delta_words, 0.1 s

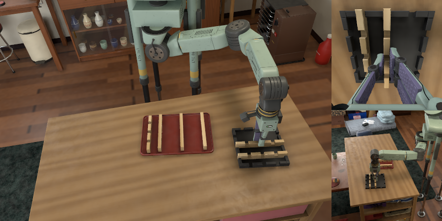R 267 860 659, 0 100 -1, 0 1 100, 11. Base. Camera 906, -6 72 69, 100 8 0

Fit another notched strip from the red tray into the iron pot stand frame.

R down 6 tipaway 0 close 11 B500500500
